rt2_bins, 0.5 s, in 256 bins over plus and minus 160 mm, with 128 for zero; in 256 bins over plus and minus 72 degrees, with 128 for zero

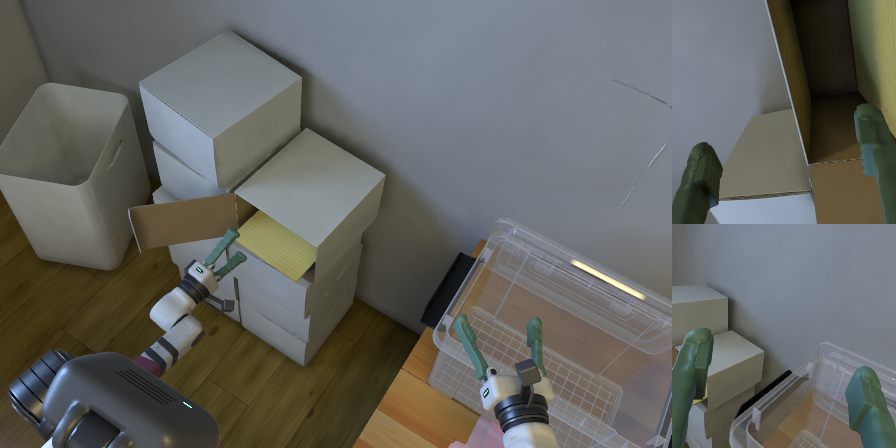R 528 -241 1095, 75 66 -7, 65 -75 -12, 100. L 564 340 704, 99 -2 14, 14 0 -99, 100. Camera 9 -264 1911, 50 31 -80, 61 -79 7

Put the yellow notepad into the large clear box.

0 128 128 128 128 128 128 0 128 128 113 128 128 128 0
